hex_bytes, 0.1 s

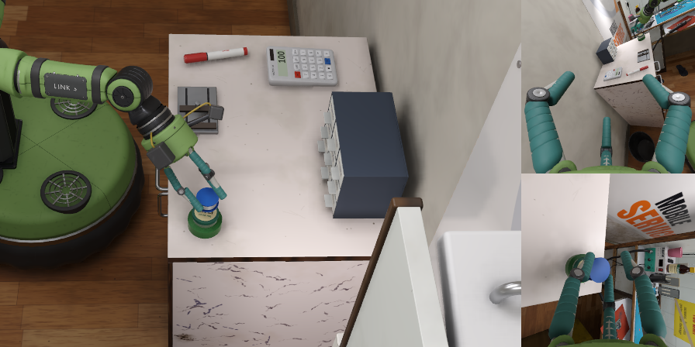R 15 1229 870, 63 63 -46, 51 -78 -37, 46. L -51 1037 1652, 39 18 -90, -92 4 -39, 102. Camera 1326, 7 80 60, 100 -8 0

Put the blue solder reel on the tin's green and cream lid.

8018008008008008009C6800800800800800800001
